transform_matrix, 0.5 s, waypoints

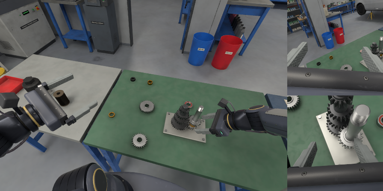R 426 -151 136, 20 60 -78, 95 -31 0, 75. L 277 278 393, 89 -45 -7, -45 -84 -30, 110. Base. Camera 46 20 700, 64 17 -75, 26 -97 0
right matrix: 0.240 0.950 0.200 0.426 0.737 -0.312 0.599 -0.151 0.631 0.004 -0.775 0.136; gripper: 0.075
left matrix: -0.075 -0.447 0.892 0.277 -0.300 -0.843 -0.447 0.278 0.951 -0.301 -0.070 0.393; gripper: 0.110
base: 0.000 0.000 0.000

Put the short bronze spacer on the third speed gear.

right matrix: 0.233 0.954 0.189 0.359 0.743 -0.300 0.598 -0.055 0.628 0.001 -0.779 0.136; gripper: 0.058
left matrix: -0.075 -0.446 0.892 0.278 -0.300 -0.843 -0.447 0.279 0.951 -0.301 -0.070 0.393
